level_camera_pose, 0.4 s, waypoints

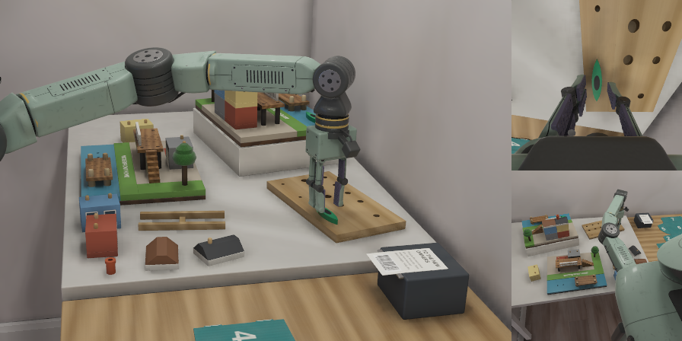R 152 587 1394, 0 100 0, 90 0 43, 36. Base. Camera 645, 1 36 93, 100 -2 0
R538647599500600500590500543036 B500500500

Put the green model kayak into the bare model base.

R538652599500600500590499543036
